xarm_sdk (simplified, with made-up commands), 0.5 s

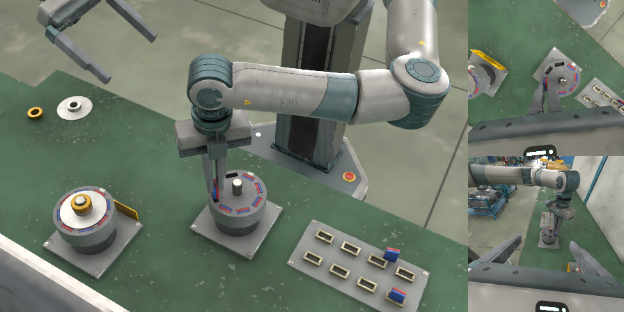R 627 -100 319, -4 86 -51, 100 1 -5, 128. L 683 134 143, 0 0 -100, -74 67 0, 9. Camera 1182 504 936, -55 -36 -75, -55 84 0
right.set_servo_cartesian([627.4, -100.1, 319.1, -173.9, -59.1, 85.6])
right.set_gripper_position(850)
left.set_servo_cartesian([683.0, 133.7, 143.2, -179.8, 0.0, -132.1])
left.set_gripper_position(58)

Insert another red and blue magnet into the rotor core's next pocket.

right.set_servo_cartesian([627.4, -99.9, 319.2, -174.1, -59.1, 85.8])
left.set_servo_cartesian([683.7, 135.0, 129.0, -179.8, 0.0, -132.1])
left.set_gripper_position(0)
